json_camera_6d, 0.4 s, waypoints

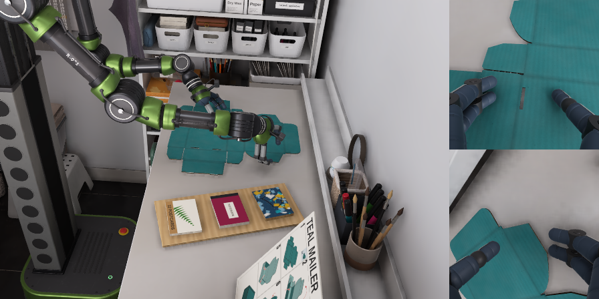R 164 7 1487, 36 60 71, -51 77 -39, 60, tips 0 -39 138, 12 38 138, -12 38 138. L -14 -140 1712, 63 59 51, 0 66 -76, 73, tips 0 46 146, 12 -43 147, -12 -45 147. Base. Camera 923, 5 -80 -59
{"right": {"position": [0.164, 0.007, 1.487], "rotation": [0.782, 0.227, -0.581, -0.511, 0.766, -0.389], "gripper": 0.060, "thumb": [0.000, -0.039, 0.138], "index": [0.012, 0.038, 0.138], "middle": [-0.012, 0.038, 0.138]}, "left": {"position": [-0.014, -0.140, 1.712], "rotation": [0.778, -0.472, -0.414, -0.005, 0.655, -0.755], "gripper": 0.073, "thumb": [0.000, 0.046, 0.146], "index": [0.012, -0.043, 0.147], "middle": [-0.012, -0.045, 0.147]}, "base": [0.000, 0.000, 0.000]}

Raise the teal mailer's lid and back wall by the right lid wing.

{"right": {"position": [0.172, 0.023, 1.501], "rotation": [0.779, 0.306, -0.547, -0.587, 0.661, -0.467], "gripper": 0.060, "thumb": [0.000, -0.039, 0.138], "index": [0.012, 0.037, 0.138], "middle": [-0.012, 0.037, 0.139]}, "left": {"position": [-0.017, -0.127, 1.722], "rotation": [0.794, -0.442, -0.417, -0.013, 0.674, -0.739], "gripper": 0.073, "thumb": [0.000, 0.050, 0.146], "index": [0.012, -0.044, 0.147], "middle": [-0.012, -0.037, 0.147]}, "base": [0.000, 0.000, 0.001]}
